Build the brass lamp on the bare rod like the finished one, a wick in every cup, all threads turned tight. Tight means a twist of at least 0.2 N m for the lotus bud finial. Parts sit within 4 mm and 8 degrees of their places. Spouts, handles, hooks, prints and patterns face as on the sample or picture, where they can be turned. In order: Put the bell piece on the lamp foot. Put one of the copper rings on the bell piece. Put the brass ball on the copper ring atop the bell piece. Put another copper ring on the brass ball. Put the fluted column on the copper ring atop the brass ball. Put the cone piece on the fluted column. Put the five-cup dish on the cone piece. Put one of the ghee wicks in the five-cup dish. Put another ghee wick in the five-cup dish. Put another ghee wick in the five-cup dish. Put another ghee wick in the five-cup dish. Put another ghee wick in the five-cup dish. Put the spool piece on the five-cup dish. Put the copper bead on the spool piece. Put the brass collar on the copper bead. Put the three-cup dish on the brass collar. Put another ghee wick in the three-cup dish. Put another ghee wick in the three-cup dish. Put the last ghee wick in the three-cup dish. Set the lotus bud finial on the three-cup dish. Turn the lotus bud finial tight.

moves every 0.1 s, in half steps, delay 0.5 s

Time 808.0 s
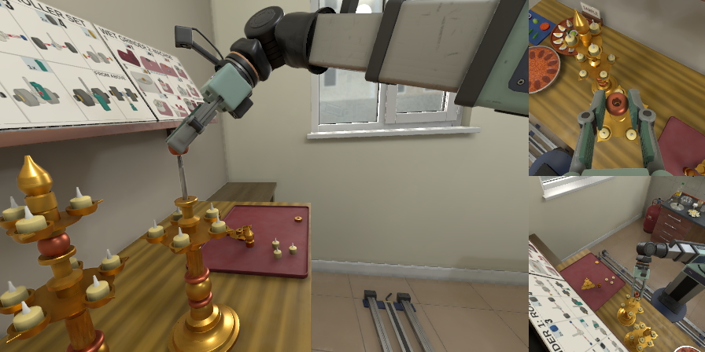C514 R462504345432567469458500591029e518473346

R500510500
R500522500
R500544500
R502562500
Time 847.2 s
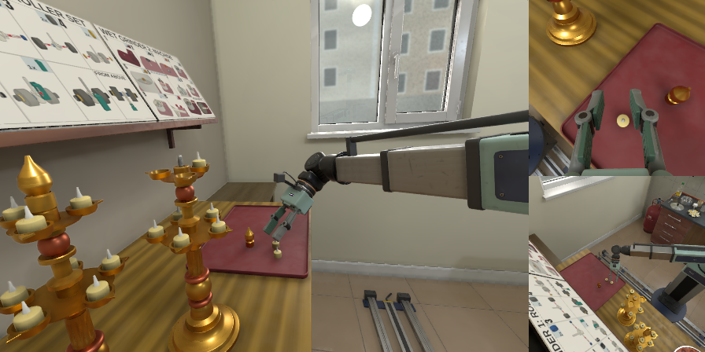C514 R499576402435566463451500587034e546533400

hold
R500508500
R500518500
R500534500
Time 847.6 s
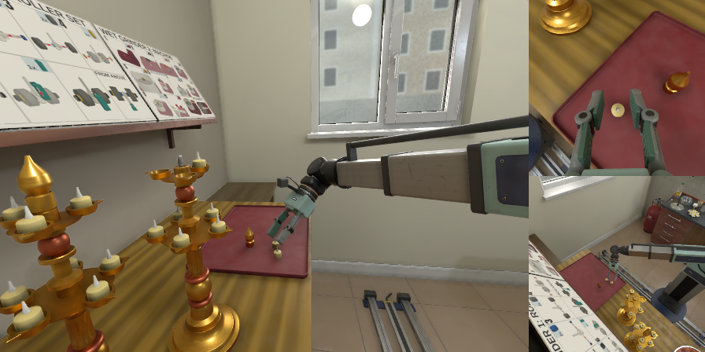C514 R501578404435567463451500587034e547535402

R500544502
R500546502
R500542500
R500530500
R500518500
hold
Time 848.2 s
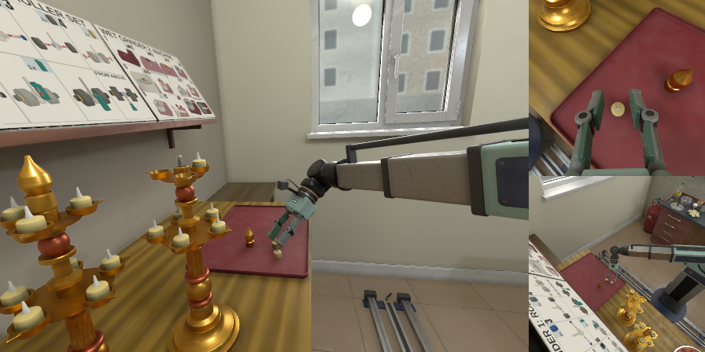C514 R501581404435567463451500587033e547539402

hold
R500502500500500500486
hold
hold
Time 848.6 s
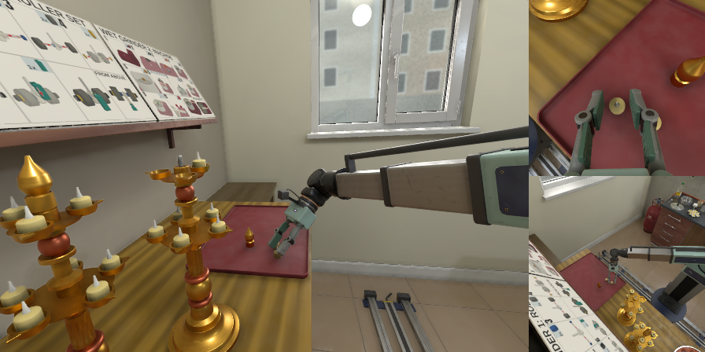C514 R501588404435567463451500587034e547544402

hold
hold
hold
R500492500
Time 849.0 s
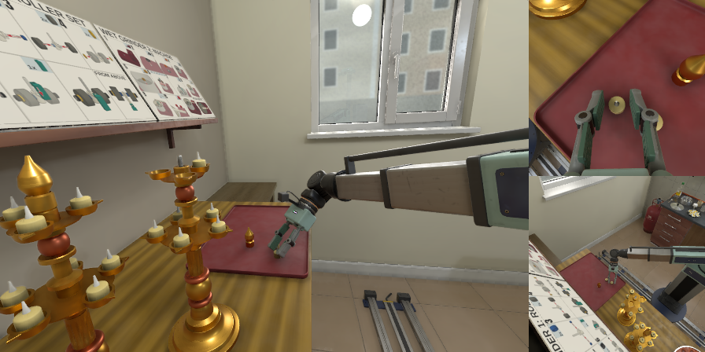C514 R501588404435567463451500587032e547544402

R498480499
R489456490500502500500
R479434480500504500500
R463410468500506500500
R450396455500508500500
R440388447500510500500
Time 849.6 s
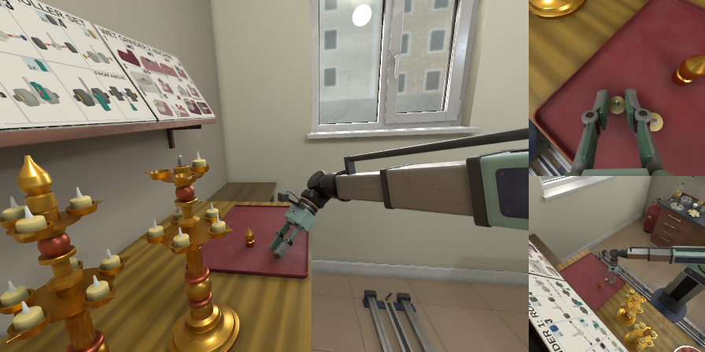C514 R501588404435567463451500587021e547543402

R436386441500512500500
R434384440500512500500
R434384440500512500500
R434384442500512500500
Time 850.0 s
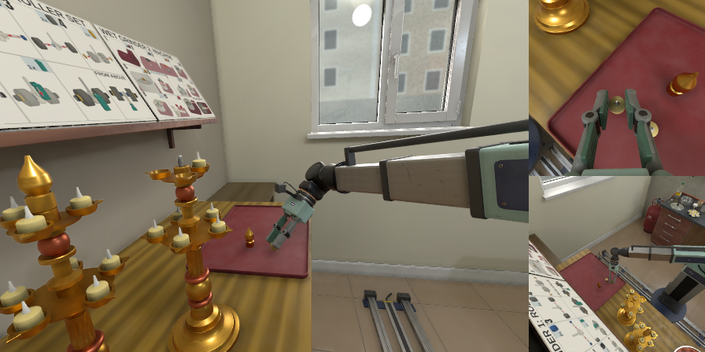C514 R497577401435567465453500588021e543532397

R434386442499512502500
R434386442499512502500
R434384440499510502500
R432382438500510502500
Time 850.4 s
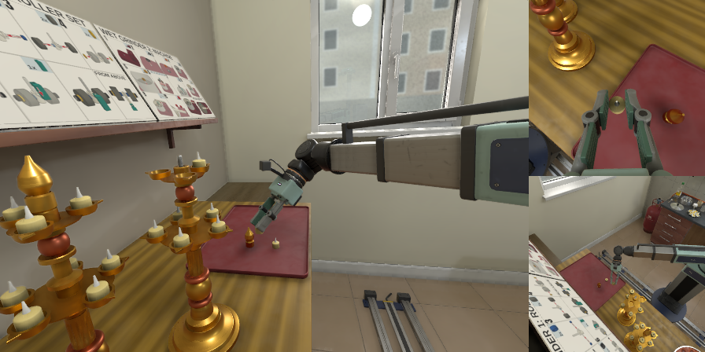C514 R487558391433567469458500591021e536516386

R432382438500512500500
R432384440500512500500
R434386440500512500500
R432392440500510502500
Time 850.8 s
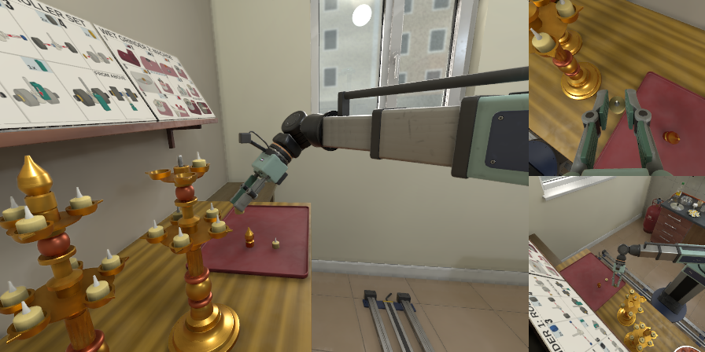C514 R476540382431567474464500593021e528500375

R429398437499510502500
R424420434499512502500
R425444428499512502500
R448470420500512502500
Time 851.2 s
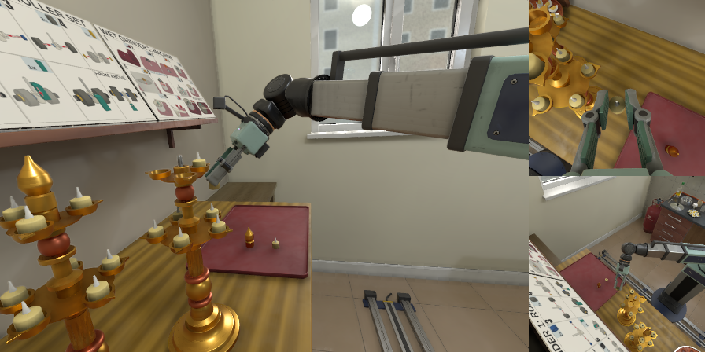C514 R465521372430568478470500595021e520484364

R478488417500510500500
R511506427500508500500
R531516441500506500500
R530522464
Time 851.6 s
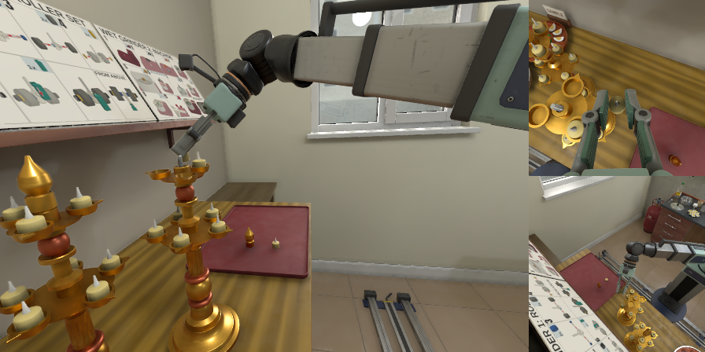C514 R453505362428567482476500597021e510472353

R520520481
hold
hold
hold
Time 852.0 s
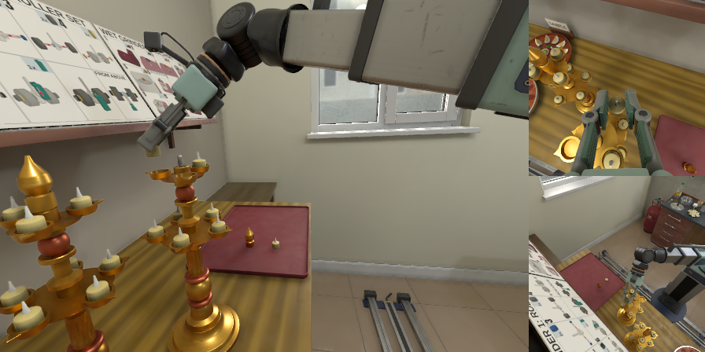C514 R450503349427567487482500598021e511472340

R500502500
hold
hold
R500504498
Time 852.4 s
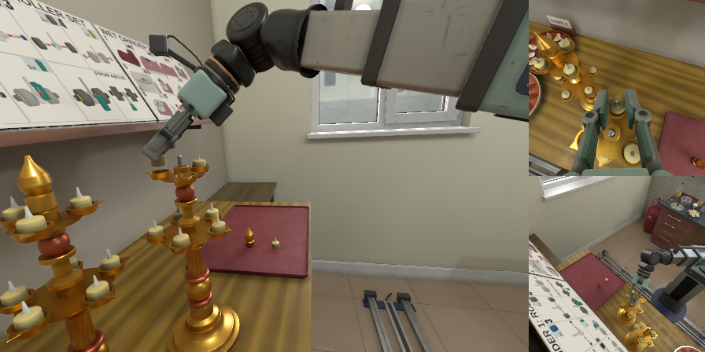C514 R453506346427567487483500599021e514474338

R500508498
R500516498
R500520498
R500518500
R500512500500502500510
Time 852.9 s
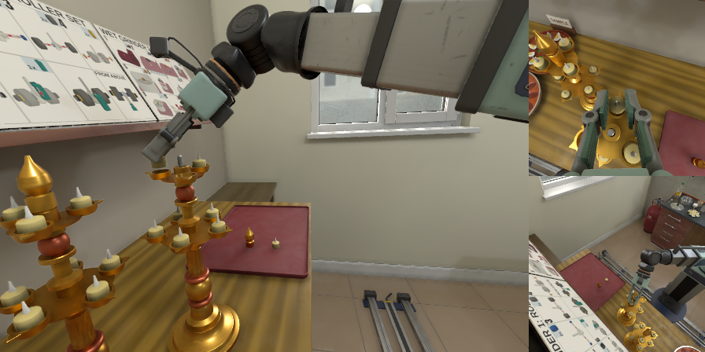C514 R453507346427567487483500599021e513475338

R500506500
hold
hold
hold
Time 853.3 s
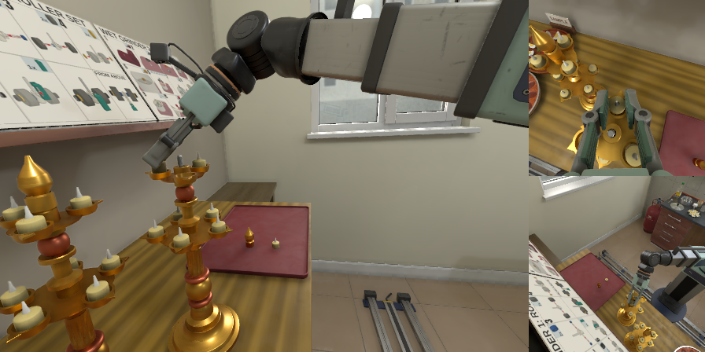C514 R453509345427567487483500599021e513477337

hold
R506492501
R513484503
R528468512
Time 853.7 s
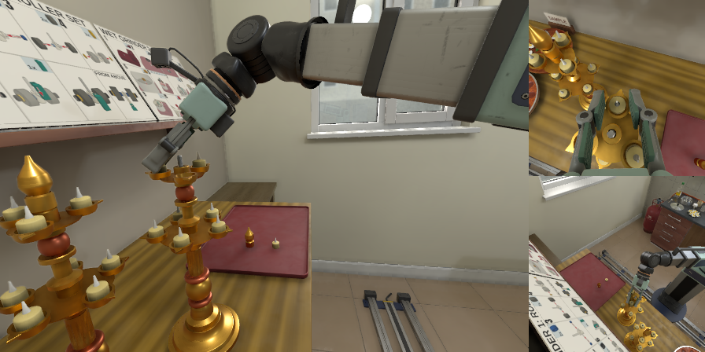C514 R453510345427567488484500599031e514478337

R539456524
R551446549
R561444574
R566450595
R566462603500500500503
R559494601
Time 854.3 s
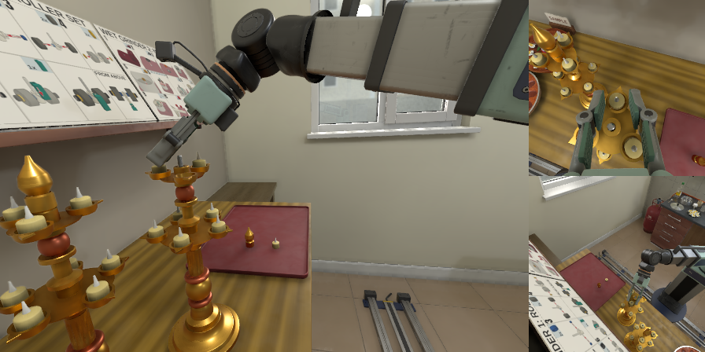C514 R457506347427567488484500599031e517474338

R553530592
R548572581
R545600574500500500500
R544618570
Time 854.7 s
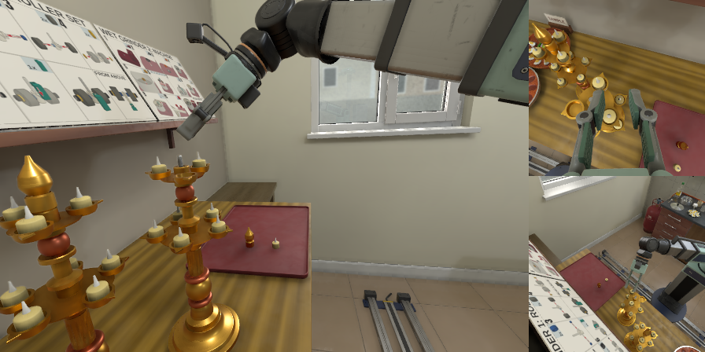C514 R467498360427567488484500599031e524467350

R541626568
R541626566
R541624566
R541624566
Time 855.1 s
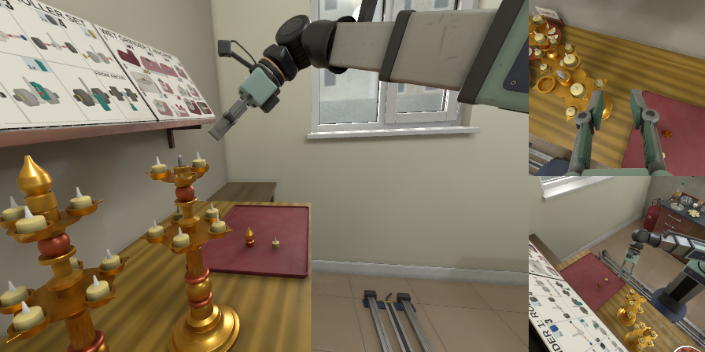C514 R475506374427567488484500599034e531474362

R541626566
R541626566
R541624566
R541624566
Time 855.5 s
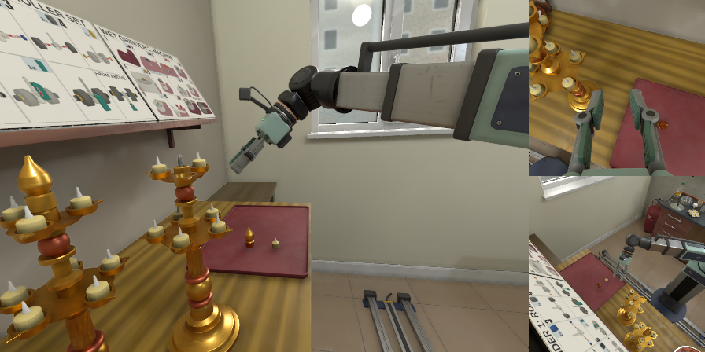C514 R481526385427567488483500599034e537491371

R541624566
R541622568
R542614570
R541598568
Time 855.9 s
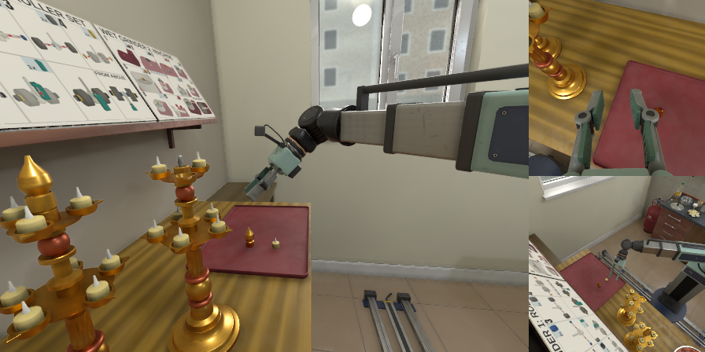C514 R488547396427567488484500599034e542508381

R537578561
R528554547
R518534531
R510518516
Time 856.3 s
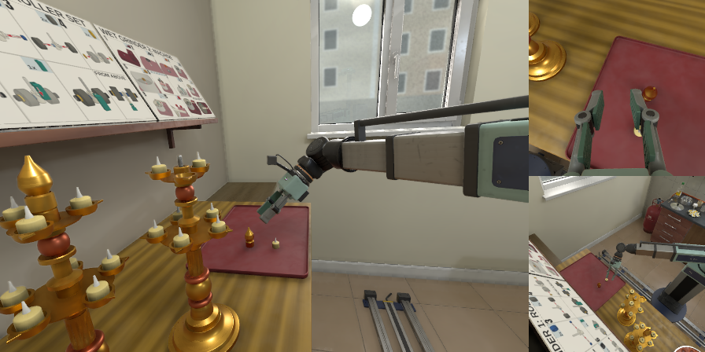C514 R494566407427567488484500599034e547525392

hold
R502504501500500500500
R500500500
hold
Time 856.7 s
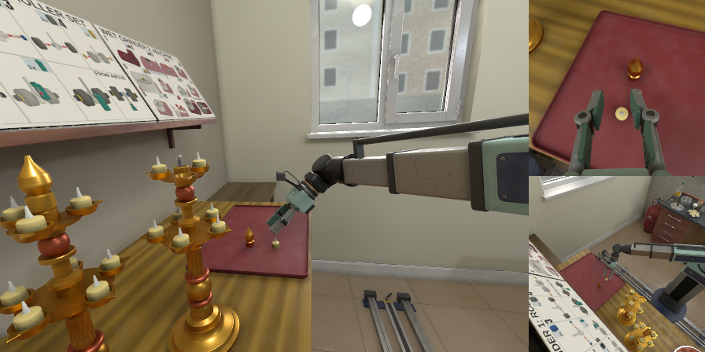C514 R499577416427567488484500599034e550534400

hold
hold
R500508498
R500520498
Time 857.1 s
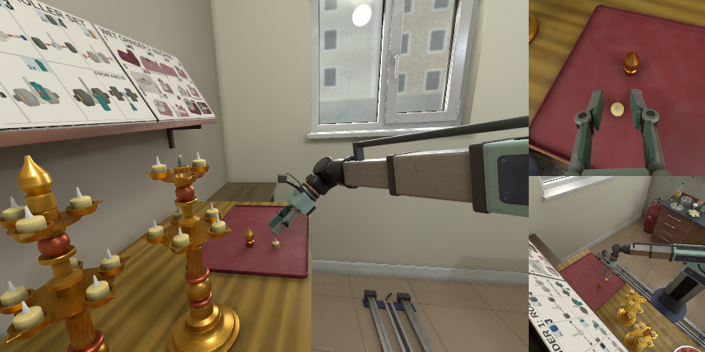C514 R500578417427567488484500599034e551535401

R500534500
R500544500
R500546500
R502542500
R500530500
R500518500
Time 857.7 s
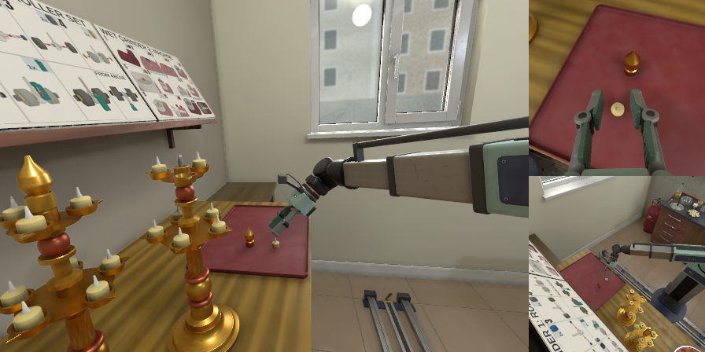C514 R500580416427567488484500599034e551537401

R500510500
hold
hold
R500500500500500500485
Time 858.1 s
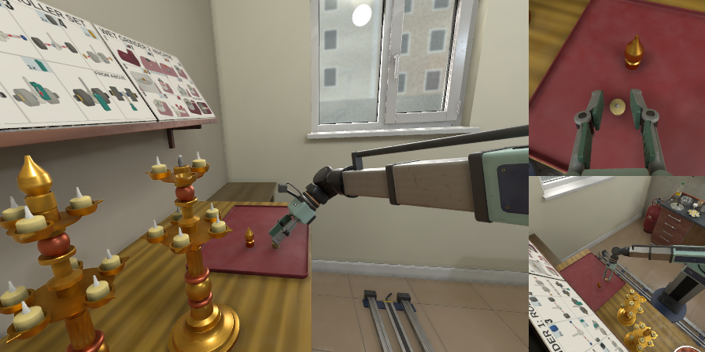C514 R500587416427567488484500599034e551543401

hold
hold
hold
hold
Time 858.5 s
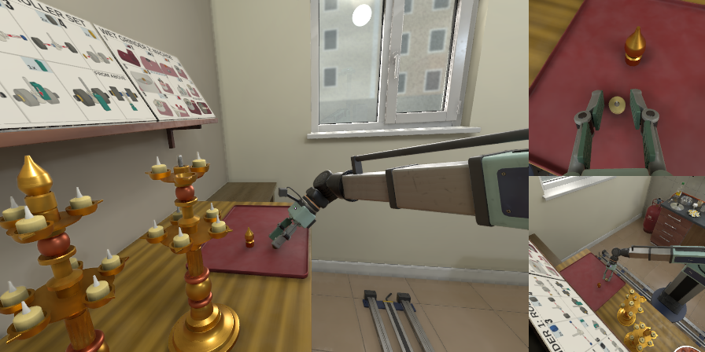C514 R500588416427567488484500599034e551544401

hold
R500492500
R499480496
R497458486500502500500
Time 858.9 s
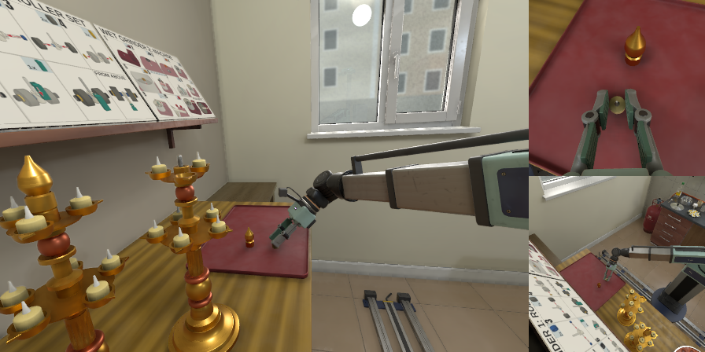C514 R500588416427567488484500599021e551544401

R491436471500504500500
R483414448500510500500
R477398429500514500500
R471390414500516500500
R470388409500516500500
R470388409500516500500
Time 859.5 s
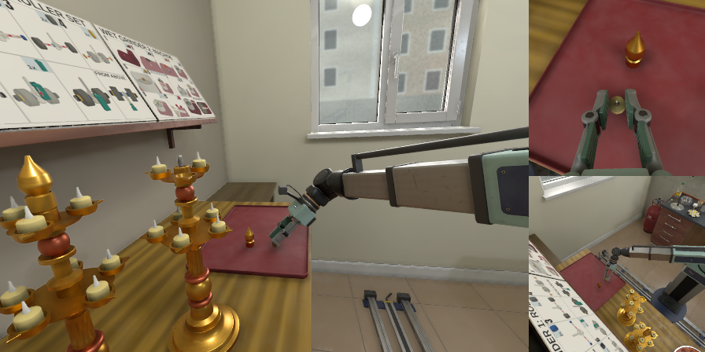C514 R500585415427567488484500599021e550539399

R470390409500516500500
R470390409500518502500
R469390407500518502500
R469388405500518502500
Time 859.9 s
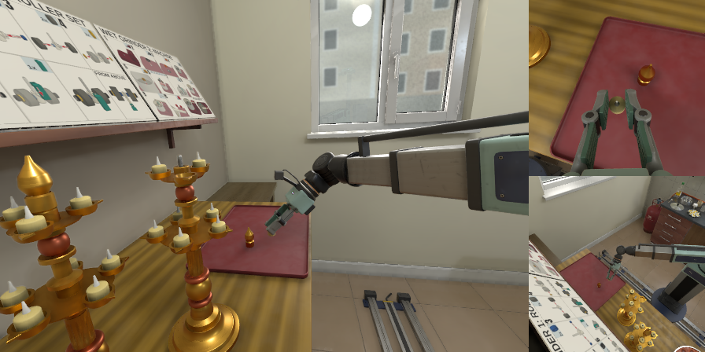C514 R496568404426567494491500600021e548524383

R469388405500518502500
R469388407500516500500
R470390409500516500500
R470390409500516500500
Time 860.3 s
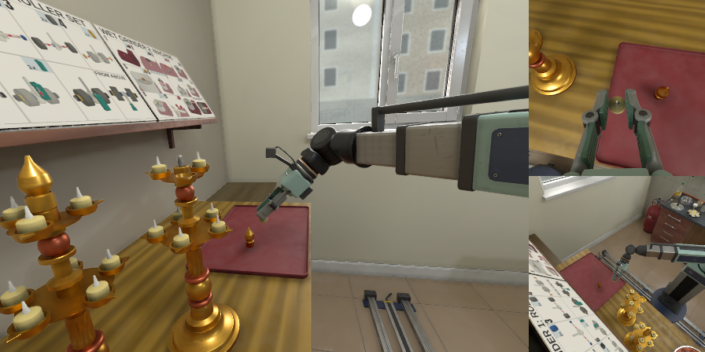C514 R491550389426567501501500600021e545509365

R470390409500518502500
R470392409499518502500
R469396407499516502500
R470412400500516502500
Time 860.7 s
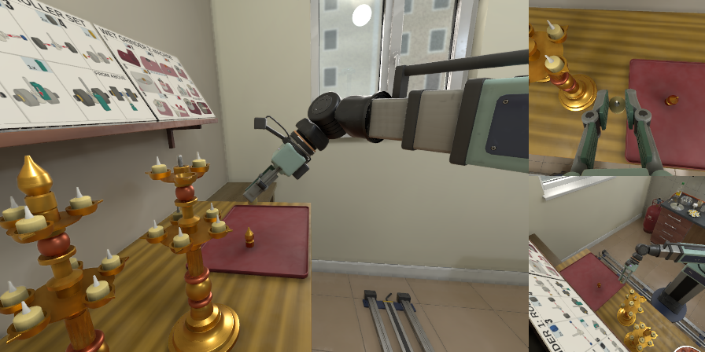C514 R486532374427567508511500599021e542494347

R468430395500516502500
R461456398500516500500
R450478411500516500500
R442500440500514500500
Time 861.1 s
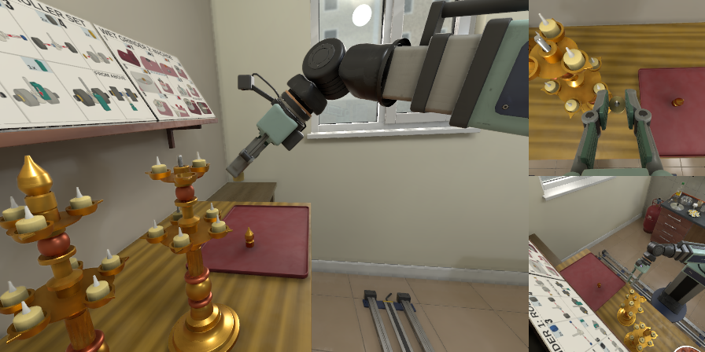C514 R481514359428567515520500598021e539480331

R443516467500510502500
R457522486
R474520496
R489514498
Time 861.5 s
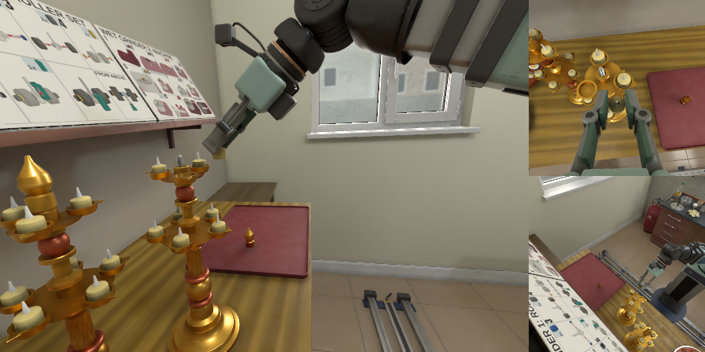C514 R476503343429567522529500596021e534473314

R498508500
hold
hold
hold
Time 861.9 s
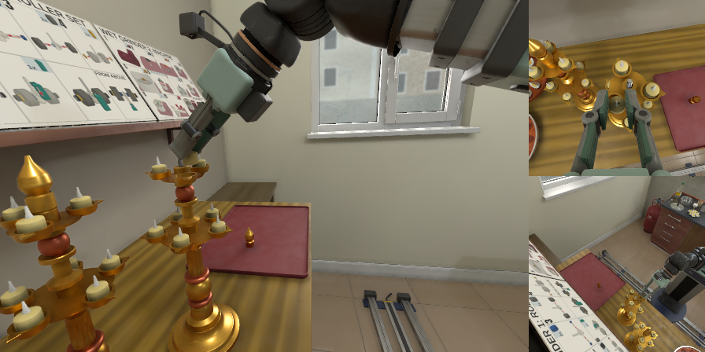C514 R467505337430567526535500594021e527475310

R500504500
R500508500
R498514500
R498518500
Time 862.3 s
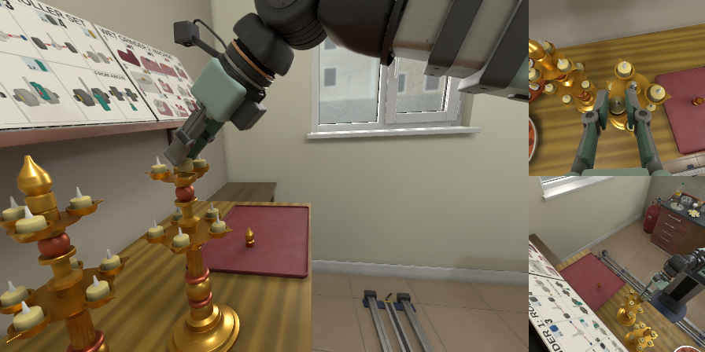C514 R467507337430567526535500594021e527476310

R500518500
R500514500500502500510
hold
hold
hold
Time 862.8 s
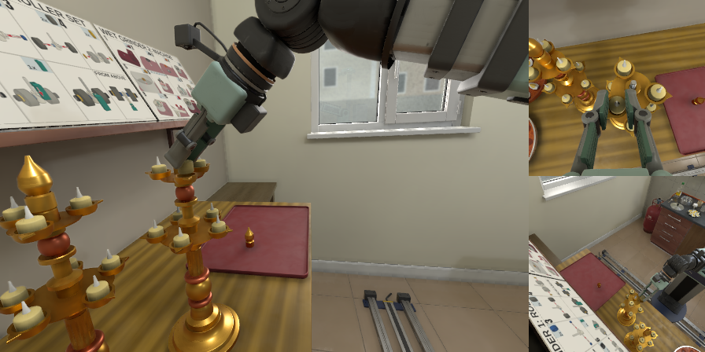C514 R467508337430567526534500594021e527478310

hold
hold
R505492497
R513484495
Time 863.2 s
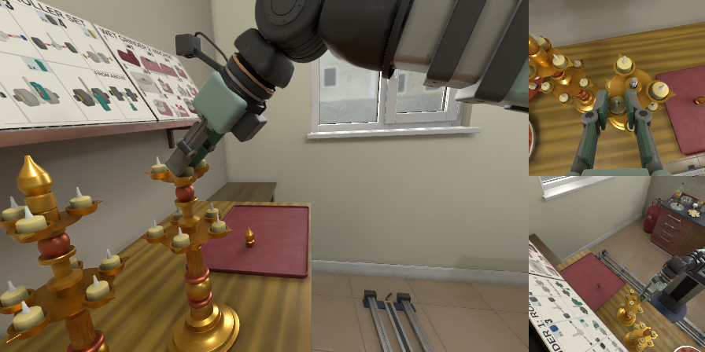C514 R467510337430567526535500594032e527479309

R529472493500498498500
R544466494499494494511
R560468502495488489500
R570476518493480481500
R564488544491474473500
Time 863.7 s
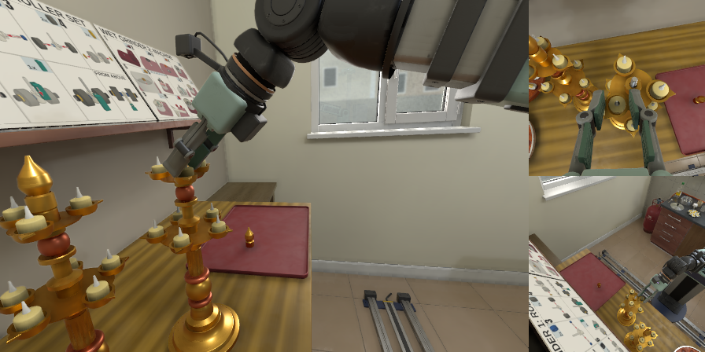C514 R467509336430567526535500594031e527479309

R548496571492470469500
R528506592494468466500
R514518601494468466500
R504538602495468464500
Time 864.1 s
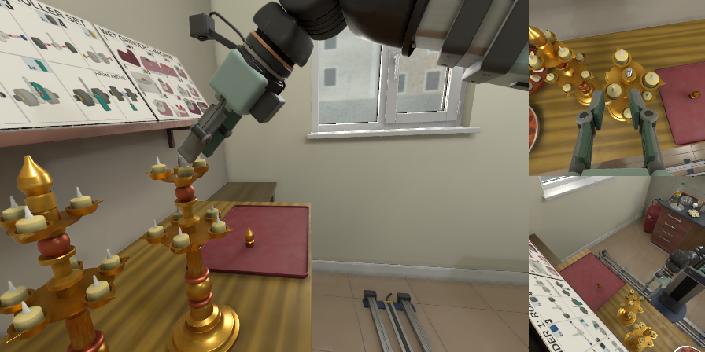C514 R476504337433571521530500595043e533473311

R499558597497468464500
R498574593499466463500
R497584589502466465500
R498588585504468464500
